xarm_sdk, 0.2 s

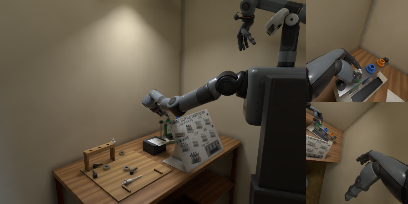R 387 117 690, -7 -39 -92, 89 39 -23, 96, tips 17 -13 122, 29 106 123, 6 107 125, -18 107 121. L 519 612 195, 19 -71 -68, -92 -38 13, 0, tips 17 -35 123, 24 -57 125, 6 -45 63, -14 -43 57. Base. Camera -967 267 653, 93 29 -23, 29 -96 -1
right.set_servo_cartesian([386.9, 116.9, 690.5, -165.9, 18.9, 118.3])
right.set_gripper_position(850)
right.move_thumb(16.8, -12.8, 121.9)
right.move_index(29.1, 106.0, 123.5)
right.move_middle(5.6, 107.0, 124.6)
right.move_ring(-18.0, 106.8, 121.1)
left.set_servo_cartesian([519.5, 611.7, 195.1, 169.3, -46.3, -60.0])
left.set_gripper_position(0)
left.move_thumb(17.0, -34.5, 123.4)
left.move_index(24.4, -57.1, 124.7)
left.move_middle(5.6, -44.9, 63.4)
left.move_ring(-13.5, -42.6, 56.9)
base.move(0.0, 0.0, 0.0)

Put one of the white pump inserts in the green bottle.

right.set_servo_cartesian([387.0, 116.8, 690.5, -165.9, 18.9, 118.3])
right.move_thumb(16.8, -12.7, 121.9)
right.move_index(29.1, 105.9, 123.5)
left.set_servo_cartesian([519.5, 611.8, 188.5, 169.2, -46.1, -59.8])
left.set_gripper_position(1)
left.move_thumb(19.1, -43.8, 120.5)
left.move_index(23.4, -48.1, 121.3)
left.move_middle(5.6, -44.9, 63.9)
left.move_ring(-13.4, -42.7, 57.2)
base.move(0.0, 0.1, 0.0)
